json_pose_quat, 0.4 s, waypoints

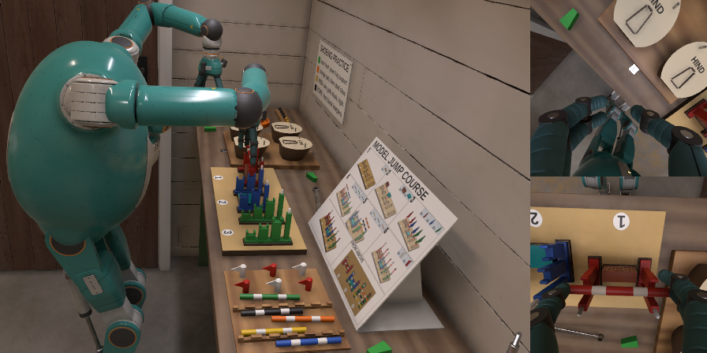R 423 60 113, 0 -1 -100, -9 100 -1, 116, tips 0 -69 146, 12 57 149, -12 70 146. L 316 332 189, 1 0 -100, 70 -72 1, 28, tips 0 23 145, 12 -22 146, -12 -22 147. Base. Camera 203 -1318 685, 18 89 -42, 98 -16 9
{"right": {"position": [0.423, 0.060, 0.113], "rotation": [0.002, 0.044, -0.999, 0.005], "gripper": 0.116, "thumb": [0.000, -0.069, 0.146], "index": [0.012, 0.057, 0.149], "middle": [-0.012, 0.070, 0.146]}, "left": {"position": [0.316, 0.332, 0.189], "rotation": [0.002, 0.926, 0.377, 0.005], "gripper": 0.028, "thumb": [0.000, 0.023, 0.145], "index": [0.012, -0.022, 0.146], "middle": [-0.012, -0.022, 0.147]}, "base": [0.000, 0.000, 0.000]}

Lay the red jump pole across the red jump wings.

{"right": {"position": [0.423, 0.060, 0.102], "gripper": 0.102, "thumb": [0.000, -0.060, 0.148], "index": [0.012, 0.058, 0.149], "middle": [-0.012, 0.053, 0.150]}, "left": {"thumb": [0.000, 0.024, 0.145]}}
